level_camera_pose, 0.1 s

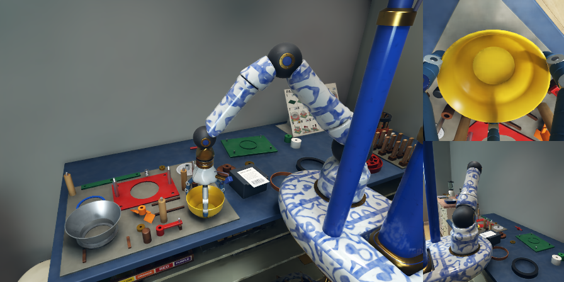R -23 624 732, 0 100 0, -85 0 -53, 127, tips 0 -73 148, 61 35 147, -61 35 147. Base. Camera 686, 0 47 88, 100 0 0
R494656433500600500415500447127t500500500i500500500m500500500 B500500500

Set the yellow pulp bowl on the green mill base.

R494654433499600500415500447112t500515503i477484502m522488502
